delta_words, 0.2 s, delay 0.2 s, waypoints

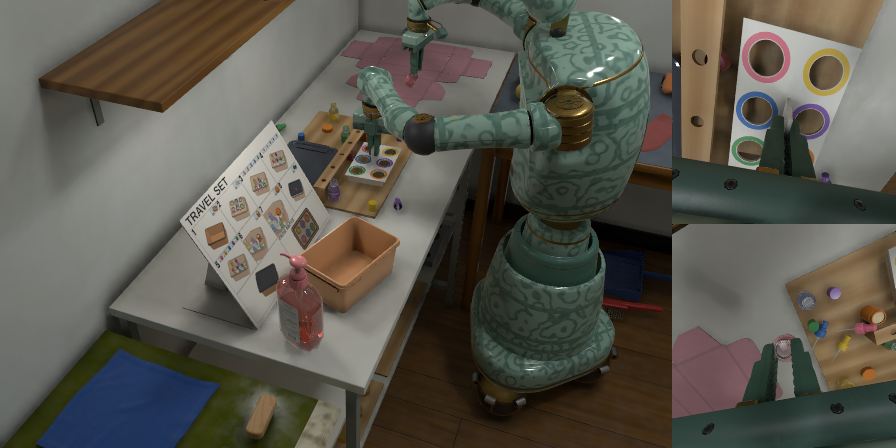R 223 918 1861, 0 100 -1, -54 -1 -84, 16. L 90 1040 1605, 1 100 -1, 94 -1 -33, 3. Base. Camera 1898, -1 63 78, 100 2 0

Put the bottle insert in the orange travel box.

R near 1 close 16 L left 3 up 66 near 7 cw 18 close 3 B500499500
